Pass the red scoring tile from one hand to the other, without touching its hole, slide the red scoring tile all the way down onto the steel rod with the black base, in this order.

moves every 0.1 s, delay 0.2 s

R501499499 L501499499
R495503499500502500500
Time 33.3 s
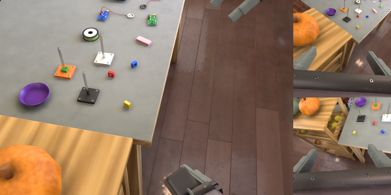C550 R545620416427559466481531593110e657606404 L501618302462559571589502546110e548609189

R486508499501506499492
R475514500502511498500
R466518500502515497485
R462518499502518497500
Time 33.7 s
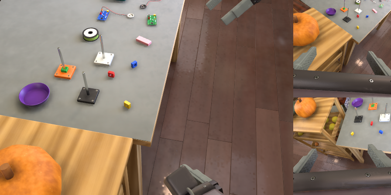C550 R539624417426561473490530595102e656607406 L502618302462559571589502546110e548608190

R463516499503519497492e478499521
R465514499503518497500e473496524
R466512498503518497492
R468512498503519497500
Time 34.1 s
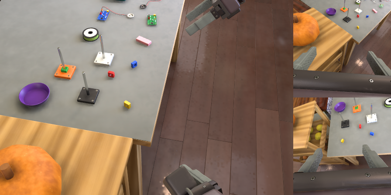C550 R522631417425566495517527595087e646606415 L501618302462559571589501546110e548608190

R469513498503519497493
R470513499503519496500
R471512499503518496492
R472512499503518497500
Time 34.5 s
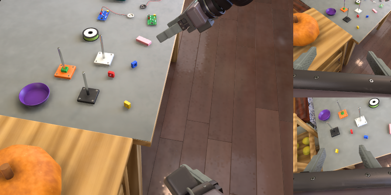C550 R508637416430569518544522587072e626599426 L501618302462559571589502546110e548608190

R473512499503519497492
R478509498502516497500
R485506498502511498500
R490505499502508498500
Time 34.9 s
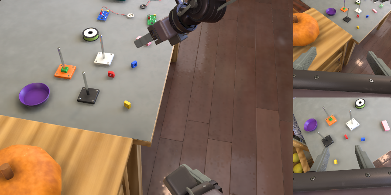C550 R495643416441572537566516573056e598596431 L501618302462560571589501546110e548608190

R492505498501507499500 L503499499
R491505498501507499493e471489495 Le500501499
R488507499501509498500e465477491
R484507501502512498500e456467485
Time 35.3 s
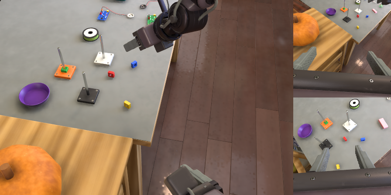C550 R491646415447572545574514566049e586595429 L502618302462559571589502546110e548608189

R484510501503513497492e455466480
R483513502503515497500e451471473
R482516503502517497500e446477465
R482520504502518496500e447487461
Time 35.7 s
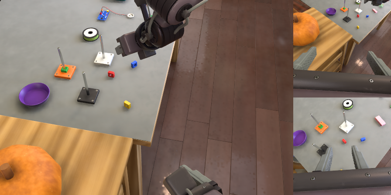C550 R483651416460572557586509550041e566581421 L501618302462559571589501546110e548608189

R483522505503518496500e449498458
R485527506503518497500e453510458
R487531508502517497500
R491531510501512498500
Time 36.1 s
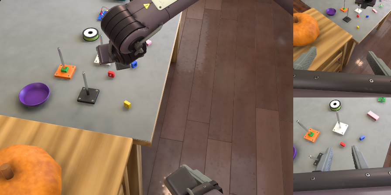C550 R475661419482571568597502524041e545579404 L501618302462559571589502546110e548608189

R496527510
R500515506500501500500
R502504502
hold
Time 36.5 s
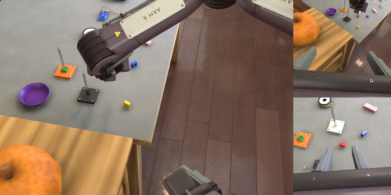C550 R472673423491571570599500513041e538587397 L501618302462559571589501546110e548608189

hold
hold
hold
hold
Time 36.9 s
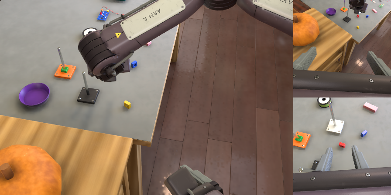C550 R472673423491571570599500513041e538587397 L501618302462559571589501546110e549608189

R502498499
hold
hold
hold
R501507503
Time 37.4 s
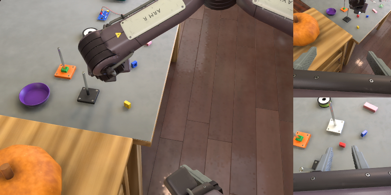C550 R472673423491571570599500513041e538587397 L501618302462559571589501546110e548608189

R500517507
R499527511
R498532513
R499529514
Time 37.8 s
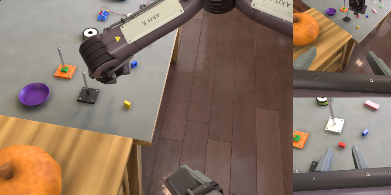C550 R471680426491571570599500513041e537592396 L502618302462559571589501546110e548608189

R499521514500500501500
R500514512e500516498
R500510510e501516500 Le499502501
R501507508e500514499
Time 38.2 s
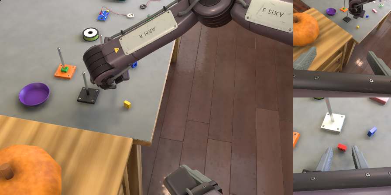C550 R470690432491571570599500512041e537599395 L501618302462559571589501546110e549607189

R501504504e499511498
R501499502e499505498
hold
hold
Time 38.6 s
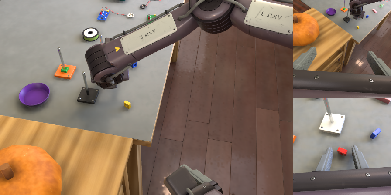C550 R470693434491571570599500512041e537602396 L501618302462559571589501546110e548609189

hold
R501499499
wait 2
R501500498
R501500498500500500473
hold
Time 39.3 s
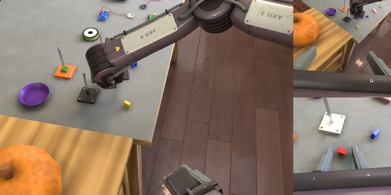C550 R470693434491571570599500513041e537602396 L501618302462559571589501546110e548608189

hold
hold
hold
hold
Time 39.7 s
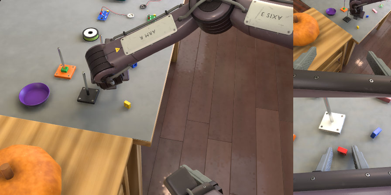C550 R470693434491571570599500513032e537603396 L501618302462559571589501546110e548608189

hold
hold
R502493499
R502482498500501500490
R502469495500499500500
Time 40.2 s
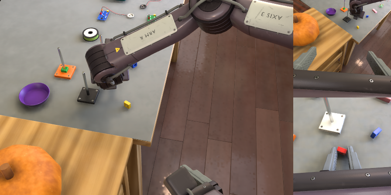C550 R470693434491571570599500513022e537602397 L501618302462559571589501546110e548608189

R502457490500497500500
R503451486501495500500
R503451481501492500500
R503454475500490500500
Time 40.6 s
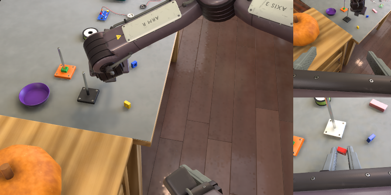C550 R470678431488571569599501516022e541592402 L501618302462559571589501546110e548608189

R503458469500488499500e510474505
R503464463500486499500e507470499
R504469457500484500500e506472497
R505476452500483500500e504477495
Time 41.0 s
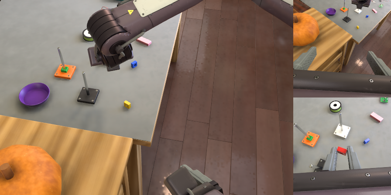C550 R471659419477571567595500533022e547580406 L501618302462559571589501546110e548608189

R506482450500483500500e501477490
R506488448500483500500e499479488
R505493447500483500500e496484487
R505497446500483500500e494484482
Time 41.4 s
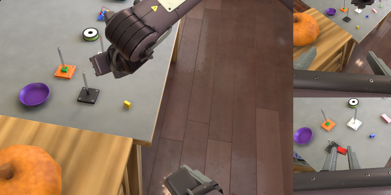C550 R473649398460570559583500556022e549569403 L502618302462559571589501546110e548608189

R506501447500483500500e493486481
R506505447500483499500e490494482
R506508447500484500500e487499482
R507512448500484500500e485502480
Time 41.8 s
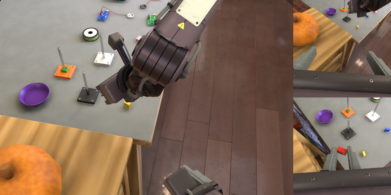C550 R475649375446570547566500575022e546564395 L501618302462559571589501546110e548608189

R506515449499485500500e484505478
R506516455499488500500e485506478
R505514465500492500500
R504509478500495500500
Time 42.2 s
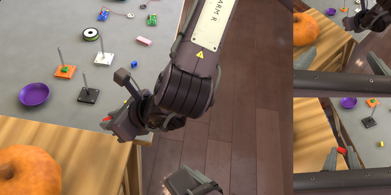C550 R477655352437571533547500588022e539565386 L501618302462559571589501546110e548608189

hold
R502500499
hold
hold
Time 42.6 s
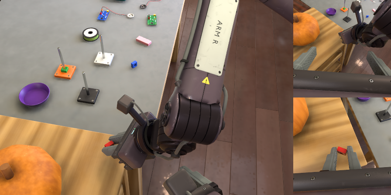C550 R479658344436571529541500591022e537566382 L501618301462559571589501546110e548608189

hold
R501500501
R501502501
R501504501
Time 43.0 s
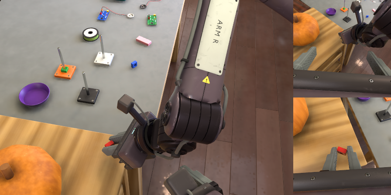C550 R479658344436571529541500591022e537566382 L501618301462559571589501546110e548608189

R501505500
R501505500
R501504500
R501503500
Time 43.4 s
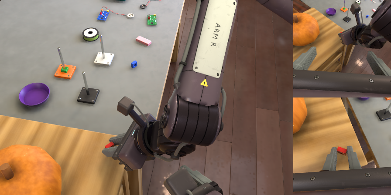C550 R478661344436571529541500591022e536567382 L501618301462559571589501546110e548608189

R502503500
R502503501
R501503501
R501503500
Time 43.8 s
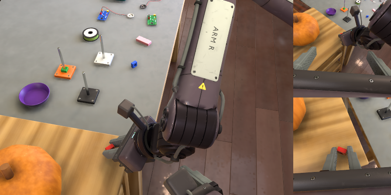C550 R479662344436571529541500591022e536568381 L501618301462559571589501546110e548608189

R501503500
R501503501
R501505501
R501500501
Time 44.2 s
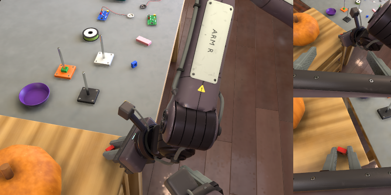C550 R478663344435570529541500591022e535569381 L502618301462559571589502546110e548608189

hold
hold
hold
hold
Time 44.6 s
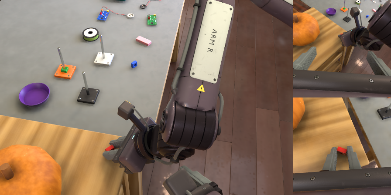C550 R478663344435571529541500591022e536569381 L501618301462559571589501546110e548609189

hold
R502500500500500500518
hold
hold
R501499501
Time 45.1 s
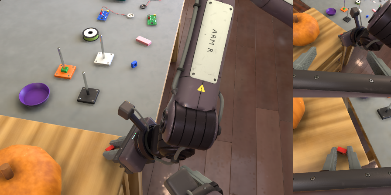C550 R479663344435571529541500591027e535569381 L501618301462559571589501546110e548608189

hold
hold
R503493499
R507484499499500500500
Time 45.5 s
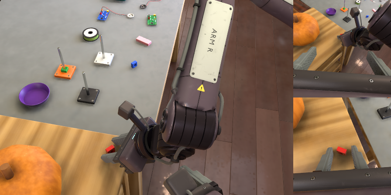C550 R479663344435571529541500591040e536569381 L501618301462559571589501546110e548608189

R510475500495498500500
R512471503488495499500
R512470506484493499500
R511473509483493499500
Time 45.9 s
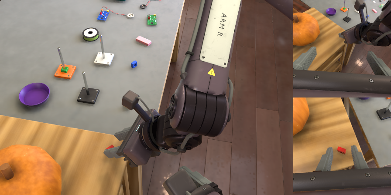C550 R482654344435573521538508592040e543565392 L501618301462559571589501546110e548608189

R508475509482493499500 L499502506
R507477510482492499500 L495508513499498499500
R506478511483492500500 L491513524498496498480
R506478512483493500500 L487517536497494498500
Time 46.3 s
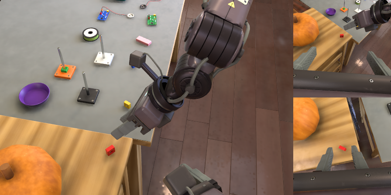C550 R486643348436576493528532591040e565572417 L500619304462560570588501547110e546609192

R506478513483493499500 L484520542496492497460
R507479514483492499500 L484521542495492496500
R507477514483492499500 L485524539495492497460
R507477514483493499500 L485528535496492497460
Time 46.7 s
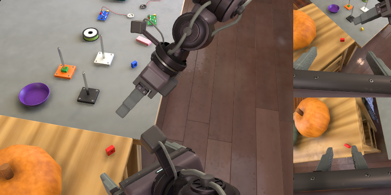C550 R488633354439572467519554582040e585586428 L493628322458566562583500556093e533609210

R507476514483493499500 L487529527497493498461
R507475514483493499500 L490527517498495499500
R508474515483493499500 L494519508
R509472516483493499500 L498509502
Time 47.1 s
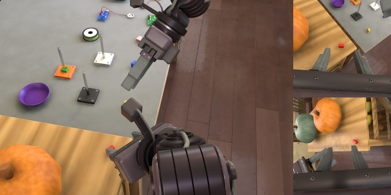C550 R491623361445561443512573567040e597596431 L487641335455571554577500564040e528611225

R509472515485493499500 L501501499
R508475513488494500500 L502499498500500500500
R506483509492496500500
R503492503
